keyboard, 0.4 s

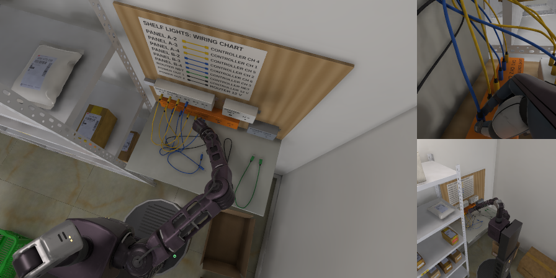R -21 1029 439, 27 71 65, -93 0 38, 1, tips 10 29 105, 13 49 106, 5 37 56, -8 35 50, -18 34 45. Base. Camera 1977, 1 94 33, 100 -1 0

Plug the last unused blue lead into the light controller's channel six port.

> d2 w5 q2 x1
